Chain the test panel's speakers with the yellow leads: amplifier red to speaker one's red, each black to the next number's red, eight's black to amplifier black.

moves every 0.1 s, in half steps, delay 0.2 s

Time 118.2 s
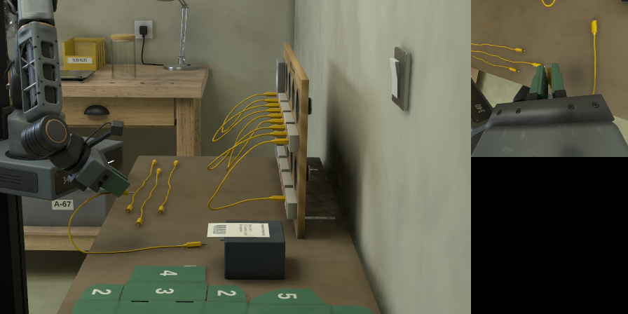C514 R448610636572557539528528408010e399514663

R611526521546530495500
R614522528544524495500
R619518534540518496500
R621514533532512497500
R623510523520508499500
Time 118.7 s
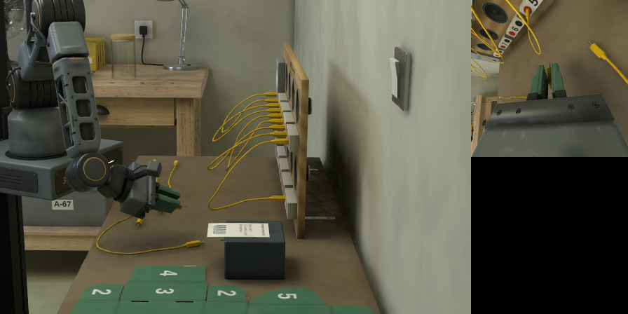C514 R480618641586536536502568427010e415527660

R624504513510504498500
R616500506
R604500504
R580498504
R553498504
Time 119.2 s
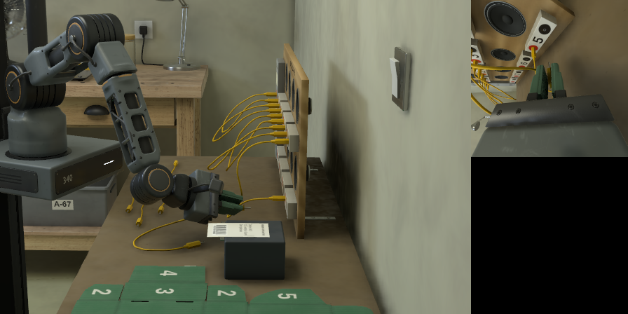C514 R512620644588532536499576435010e431538665

R527498504
hold
R502498502
hold
hold
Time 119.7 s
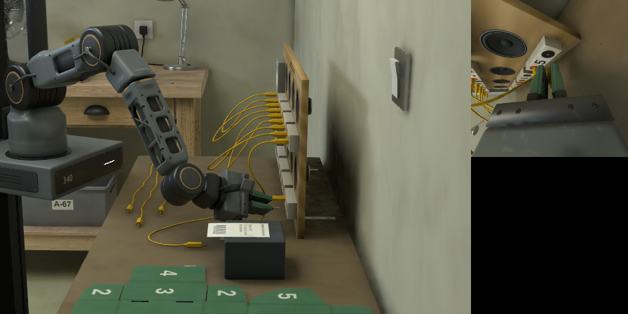C514 R519619644588532536500576434010e434541666

R506500499
R516498497
R520498499
R516498499500500498500
R514500500
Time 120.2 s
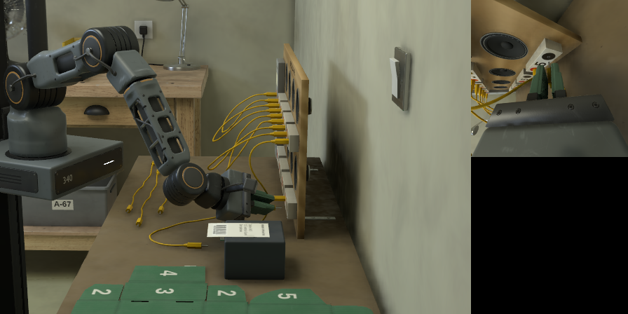C514 R521619644587532537500575434010e435542666

R514500498
R510498500
hold
hold
R506498499
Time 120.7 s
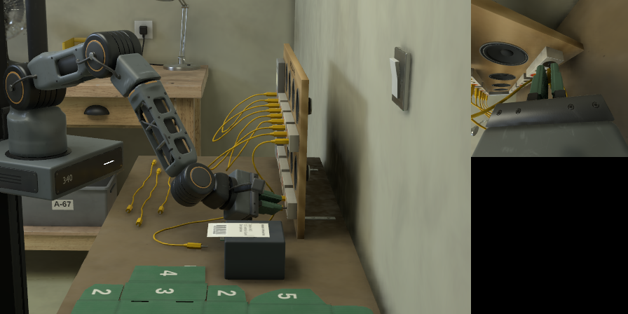C514 R524619644587532537500575434010e436544667

R514498500
R522498499
R524498500
R526498500
R514498500
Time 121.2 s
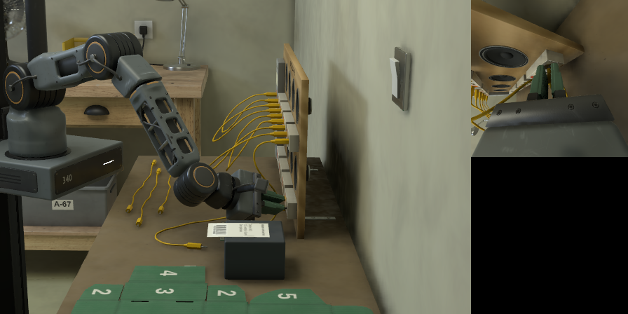C514 R526619644587532538500576434010e437545667

R506498499
hold
hold
R504498501500502498513
R502498502
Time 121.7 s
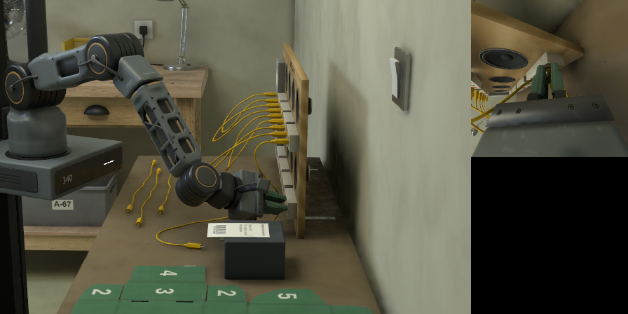C514 R526619644587532537500575434010e437545667

hold
hold
hold
hold
hold
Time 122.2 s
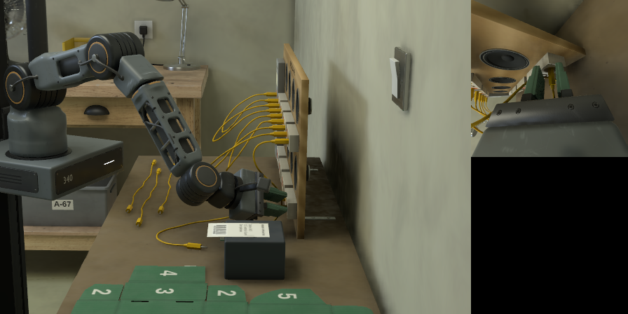C514 R526619644588531537500575434023e437545667

hold
R483496495
R460490492
R434486490
R409486490
R390490493
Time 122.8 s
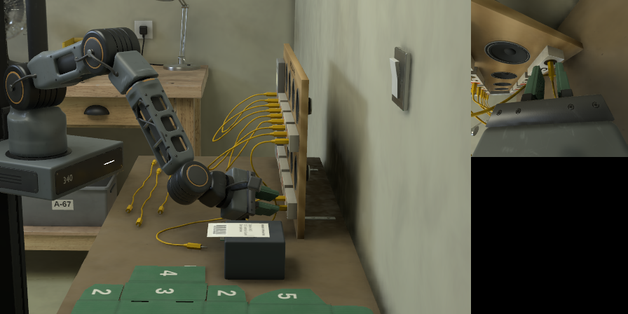C514 R518617643588531536500575434023e433540666

R378494499
R375496502
R376496499496500501500
R393496489478508500500
R413494477457516499500
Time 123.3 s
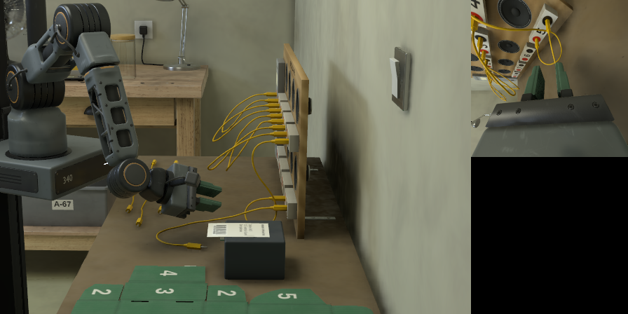C514 R485615642588532535500574433023e417527661

R430492469445518501500
R442494465442520505500
R454498463441520511500
R466502463442516517500
R480510463451512520500
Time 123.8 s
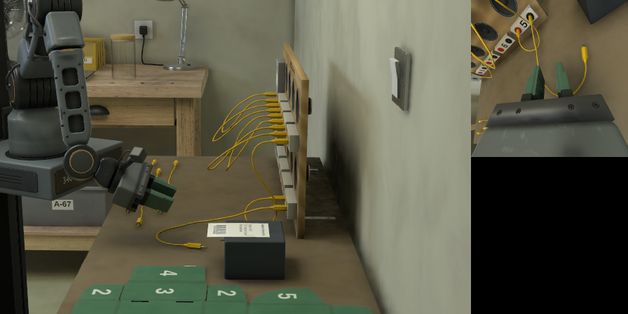C514 R467614633591543500484534407023e406516665

R494520464460510518500
R512524474476506512500
R524524486489502506500
R517516493
hold
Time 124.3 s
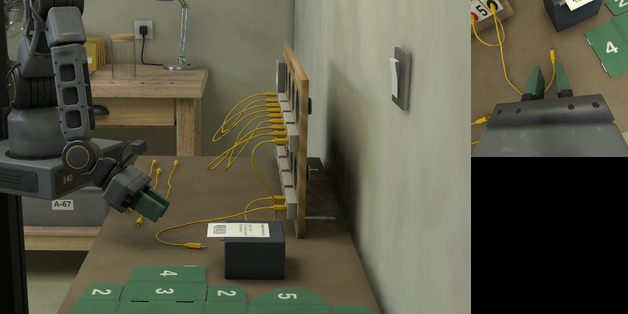C514 R468619625584550478474501403023e409516666

hold
hold
R521508493498500500500
R542518485
R554528483
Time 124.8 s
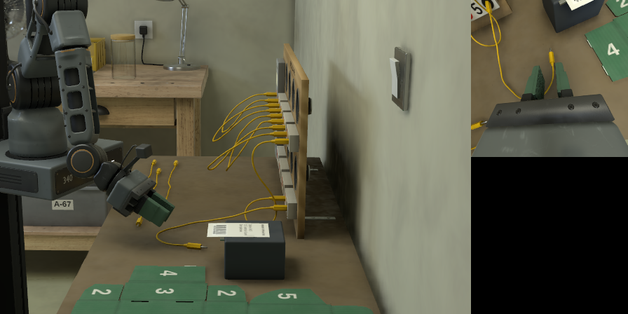C514 R469620624584550477474500404023e411518665

R552532484
R541534487
R529534491
R515526496
R504518499
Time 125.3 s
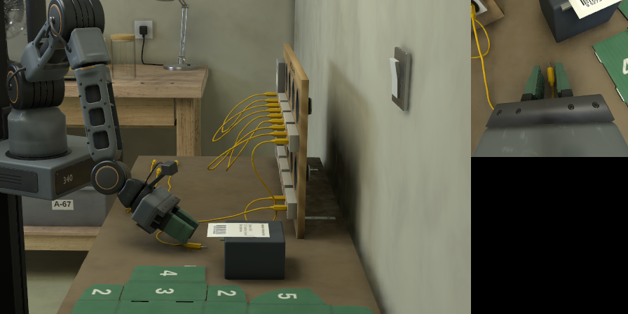C514 R482629620583550477474500403023e419527662

R500508500
hold
hold
R500504500500500500477
hold
hold
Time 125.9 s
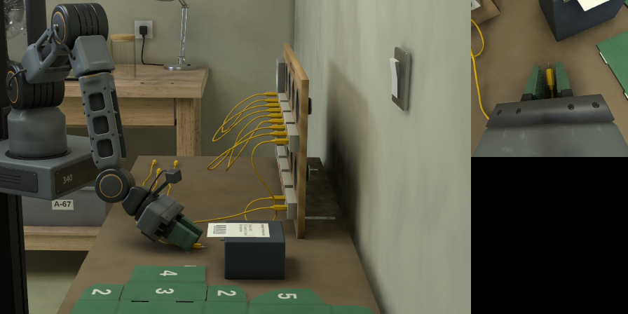C514 R482631620584550477474500403023e420529661

hold
hold
hold
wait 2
R500486500
R498464502
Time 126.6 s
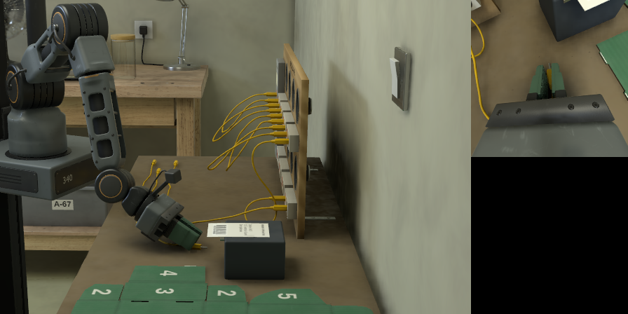C514 R482631620584550477474500403011e420529661

R494434515500500498500
R489416532501502494500
R481410556502502489500
R473412575502502488500
R469416586500502486500
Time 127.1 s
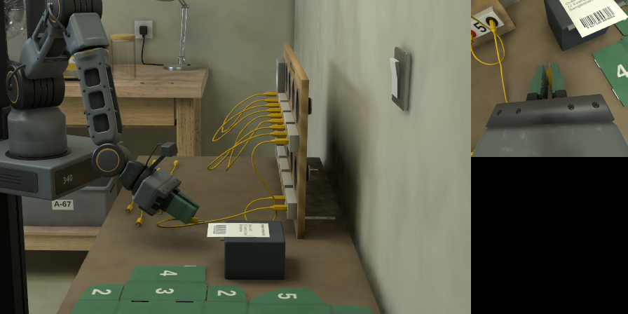C514 R480613627585546476473502404011e414515671

R470424592499502484500
R477440597500500486500
R487462599500496490500
R503504593504492497500
R516546587505488507500
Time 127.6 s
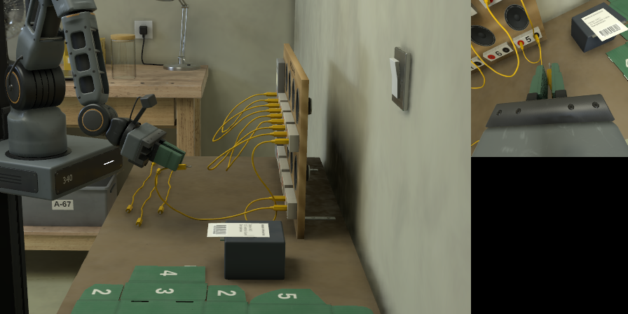C514 R473595653590536476472505404011e405499690

R522574588508484513500
R523582592510482515500
R530574599510482513500
R543556603507480509500
R560538600503480506500
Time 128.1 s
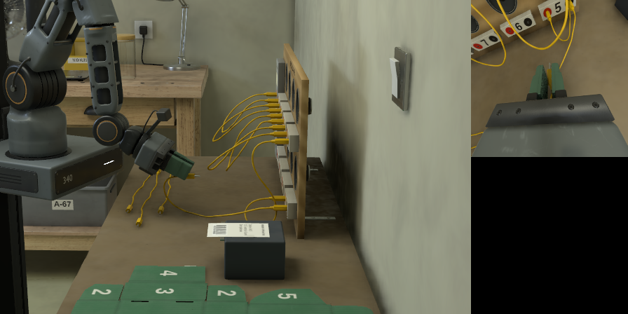C514 R479612678589546491485510402011e421506691

R576524583502482502500
R597512551502488500500
R613504521500494500500
R612500502
R601496496
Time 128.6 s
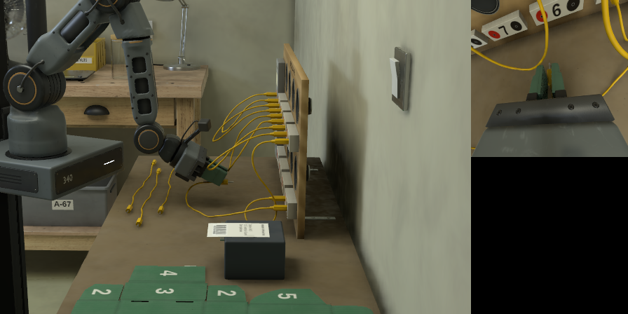C514 R502619697588548504498512401011e435514701

R578496496
R554496495
R528496496
hold
hold
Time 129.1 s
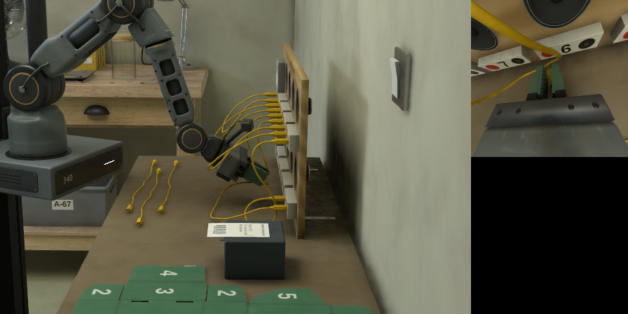C514 R521619697588548504498512401011e440519703

hold
hold
R508498499500500498500
R514496498
R514498498
R514498500
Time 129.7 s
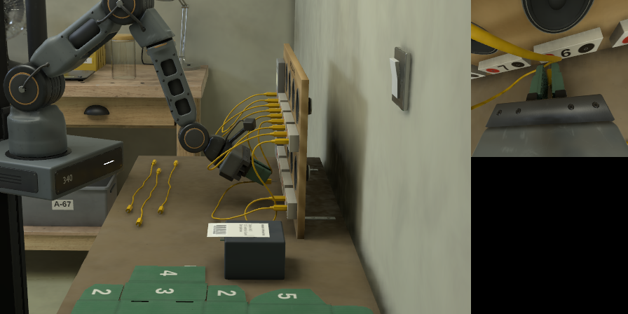C514 R523618696588547504498512401011e441519703

R514498500
R512500500
R510500498
hold
hold
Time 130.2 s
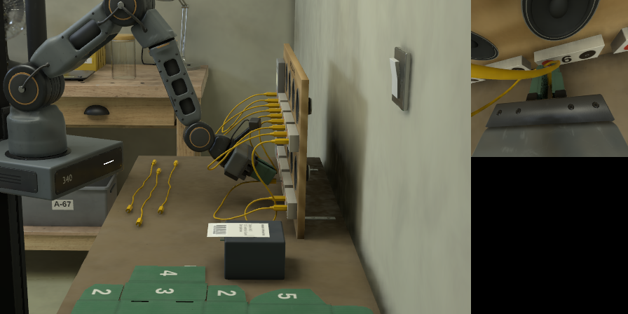C514 R524618696588548504498512401011e441520703

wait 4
R508500499
R508502499
R508500501
R506498501
R506496499
R506498497
hold
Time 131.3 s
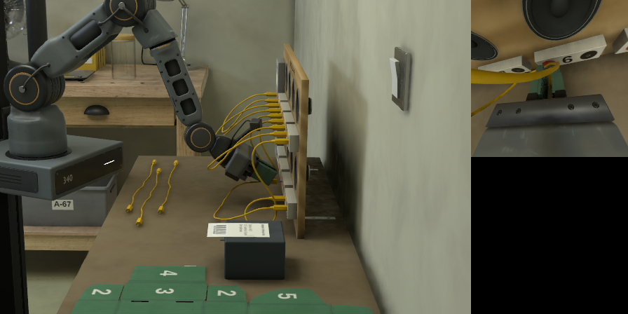C514 R525618696588548504498512401011e441520703

R506498497
R506498499
R506498499
R508498499
hold
R508498499
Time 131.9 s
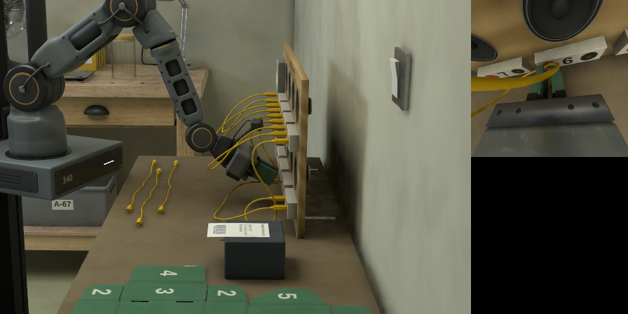C514 R526618696588548504498512401011e442520703

R508498499
R506500499
R506500499500500500500
hold
R508500499
hold
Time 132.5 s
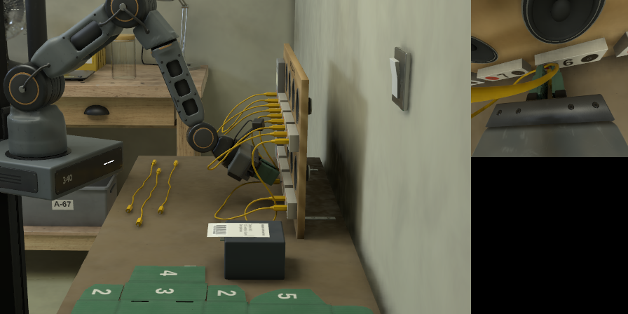C514 R526618696588548504498512401011e442521703

R510500498
hold
R508498499500502498500
hold
R502502500500500500500
hold
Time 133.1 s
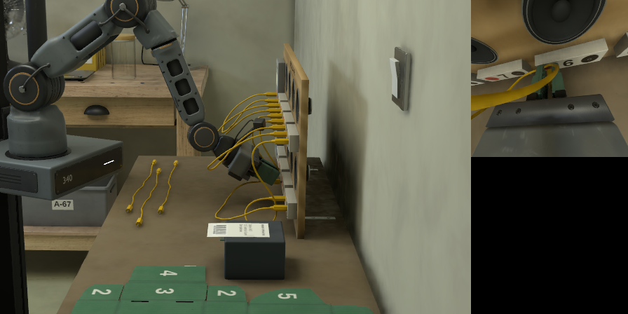C514 R527618696587549504498512401011e442521704

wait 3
R510500498
R518500499
R524500498
R526500500
R514500500
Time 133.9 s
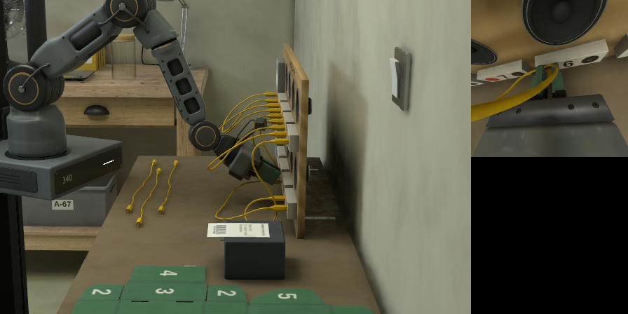C514 R528618696587549504498512401011e442521704

R506500499
hold
hold
R504500499500500498512
R502500500
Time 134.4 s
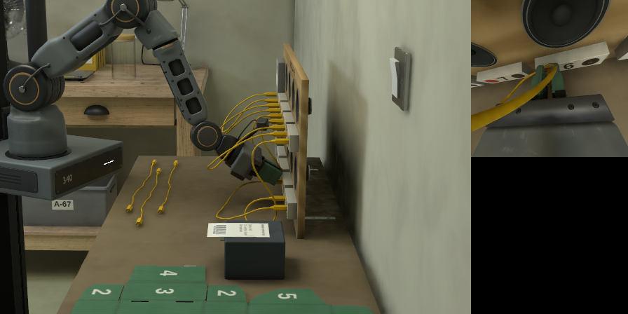C514 R528618696587549504498512401011e442521704

hold
hold
hold
hold
hold
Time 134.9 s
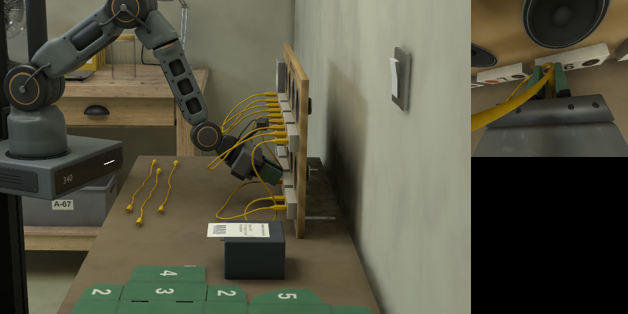C514 R528618697587549504498512401023e442521704

hold
R486496498
R467490499
R441486499
R419484499
R407486501
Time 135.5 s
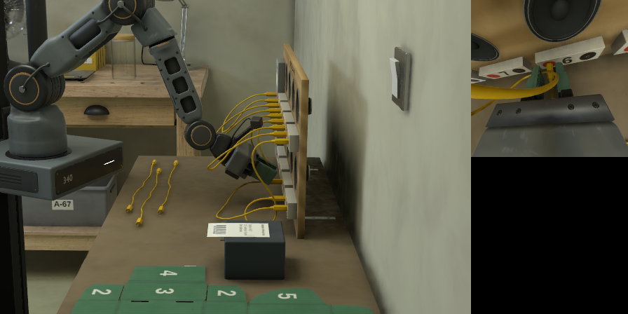C514 R519616696587549504498512401023e439517703

R409490502
R430494503
R452498502
R478500500
R494500501
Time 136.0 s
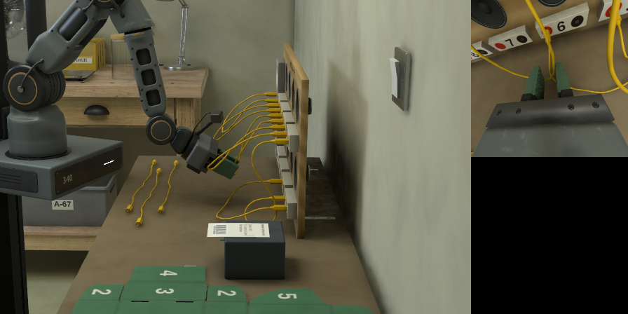C514 R499614696587549504498512401023e431510702

hold
hold
R482500499
R460500500500498500500
R436504508500494502500
R424512520503490504500
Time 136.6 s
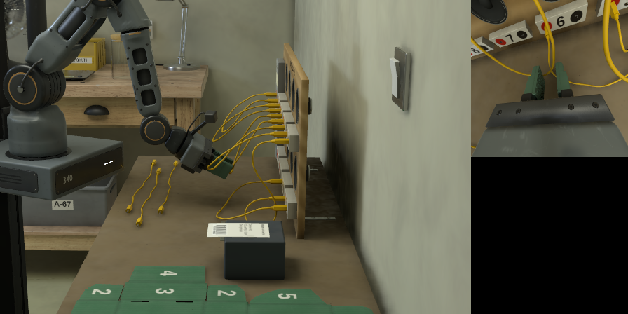C514 R496614697587549504498512401023e429508702

R435526551503472506500
R456534580503454508500
R478526603503440506500
R490510617504430499500
R493490621503426493500
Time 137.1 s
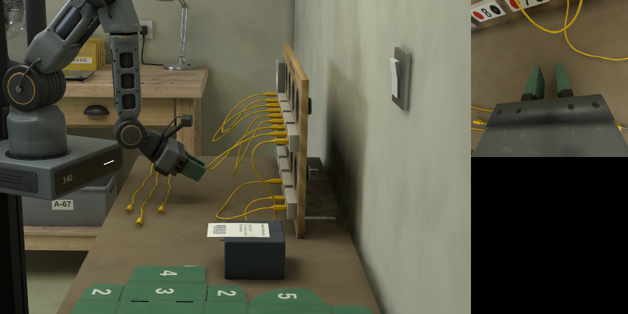C514 R481620710581552527524514404023e431510701

R491478621502424488500
R480476617500422488500
R467482613498420488500
R456488606496420488500
R449496599494420491500
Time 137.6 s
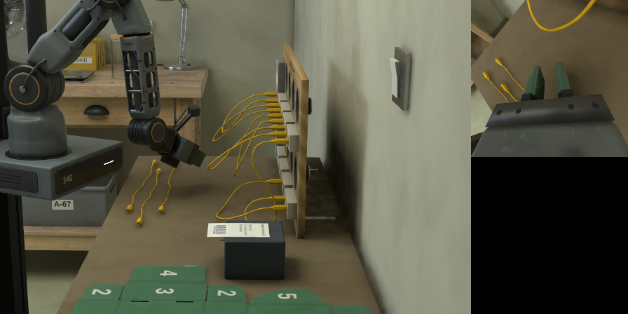C514 R476616743547547574581510442023e433510710

R445504590494426491500
R450512579497438492500
R465516562497460496500
R482518541498482498500
R493512519500494498500
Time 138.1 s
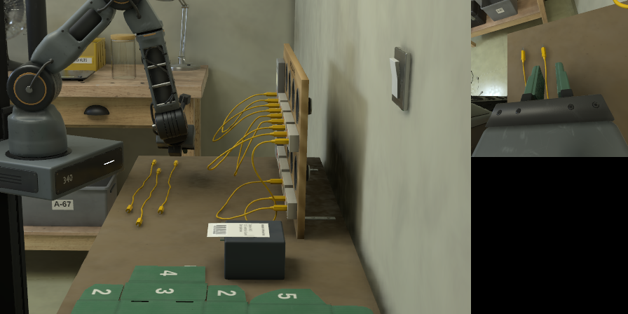C514 R463617767497549587600501503023e436513722

hold
hold
hold
R500508522500504500500
R497518545500508500500
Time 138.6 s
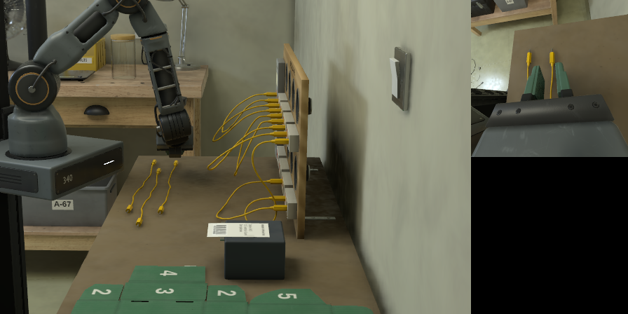C514 R461619771493550586600500508023e437514724

R495528558498510500500
R497534555498508500500
R499536543500504500500
R500534528
R500526514
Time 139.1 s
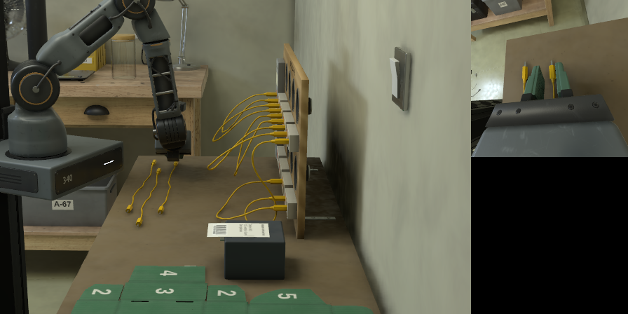C514 R460627784499550586600500502023e440520735

R499518504
hold
R500502500
hold
R500504500500500500477
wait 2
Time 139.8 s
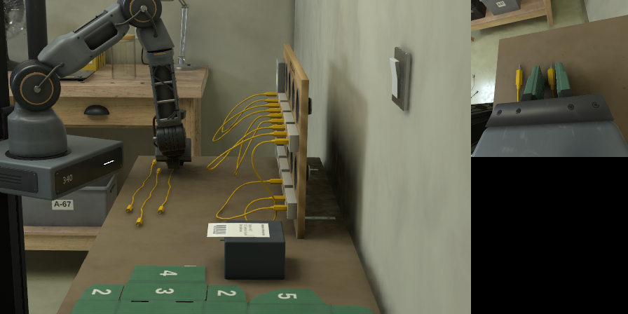C514 R460631786499550587600500501023e442524737

hold
hold
hold
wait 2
R500486500
R504464501500504502500
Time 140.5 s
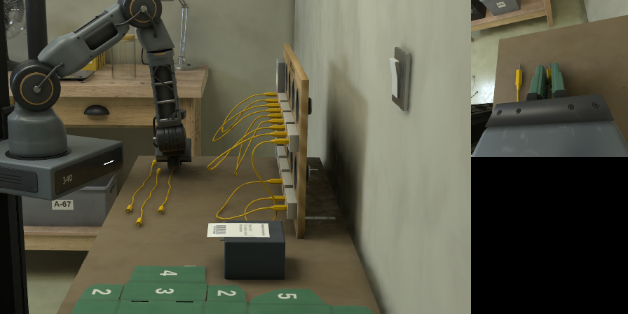C514 R461631786499550587600500501011e442524737

R525438504505516503500
R550422506511528504500
R572416505519538507500
R583416503528546510500
R575424500532544513500
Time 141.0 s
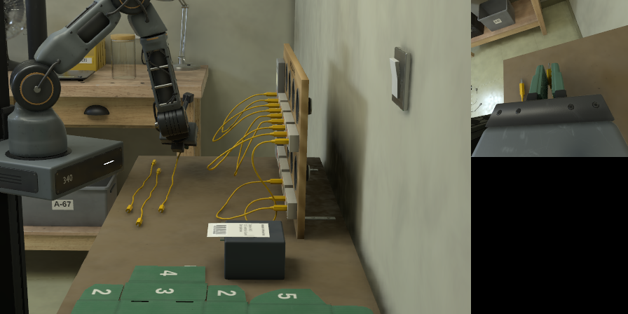C514 R473612788518540590597506478011e434514734

R554438495535534515500
R520472483532522521500
R486506466527514530500
R462534441522512539500
R453550418517514544500
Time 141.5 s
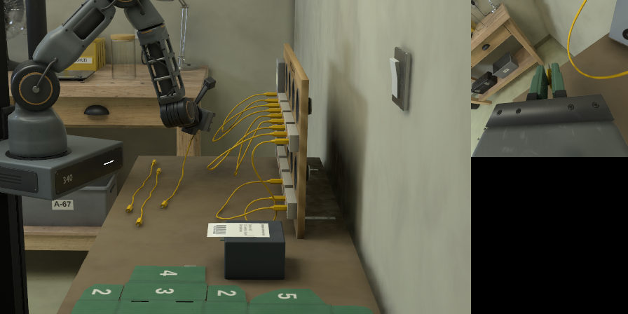C514 R480602784534522592586532461011e434512730

R458552401515520544500
R469548394513524543500
R484540387510530539500
R499532381507534533500
R510522375506534525500
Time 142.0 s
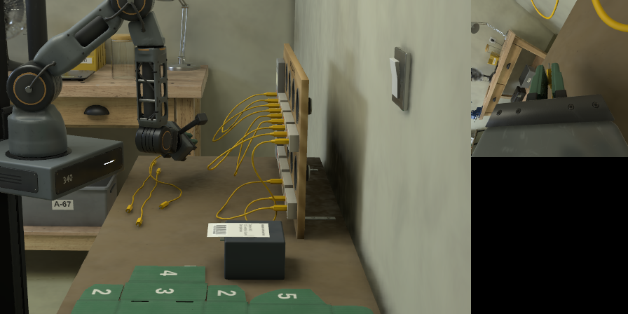C514 R472615756544524587557568453011e442519713

R516510374505536519500
R520494373502536512500
R524482373499534508500
R528480370501534504500
R532486369500536502500
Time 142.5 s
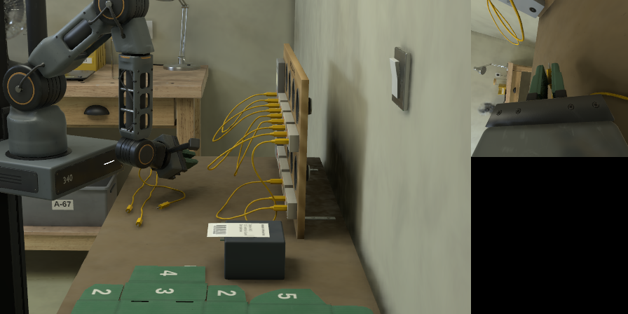C514 R476616722565529570527578443011e435517691

R536500371505536503500
R540512372507536503500
R550524381508534501500
R563528399508528501500
R585520434504518501500
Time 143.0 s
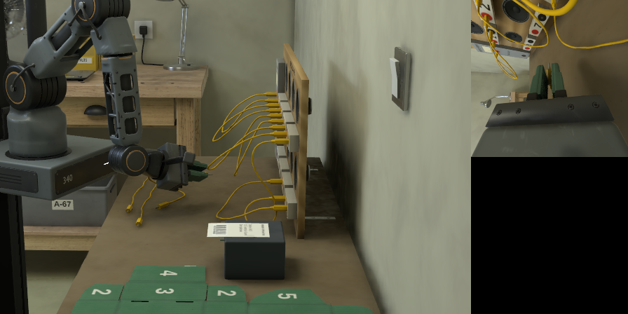C514 R486617687584527547506582443011e429521677

R604510465500510502500
R612504488500504500500
R607500497
R583498499
R557496501
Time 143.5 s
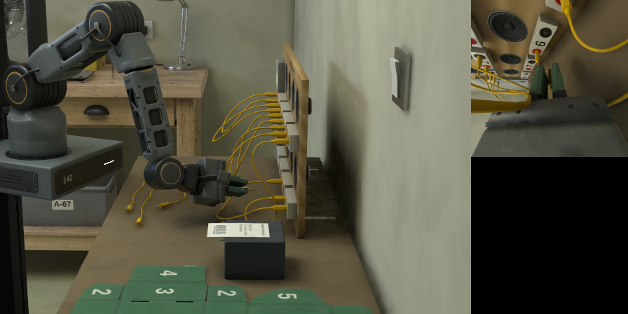C514 R512620678587526541501584446010e438531678

R531498501
hold
hold
hold
R512498498500502500500
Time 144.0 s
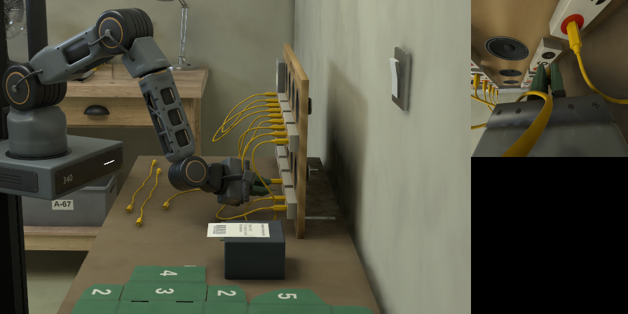C514 R520619678588526541501584445010e441533680

R521498495500502498500
R520500497
R514500500
R514498500
R514498500
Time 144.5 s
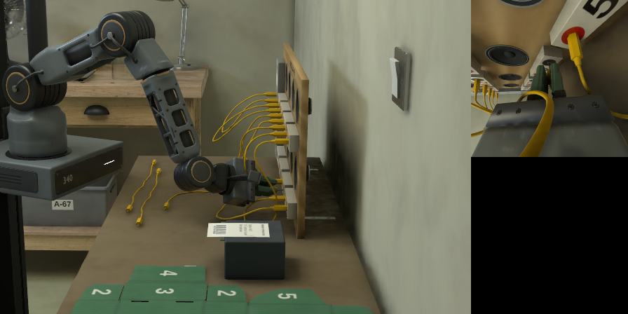C514 R524619677588525540501584445010e442535681

hold
hold
hold
R512498498
R522498499
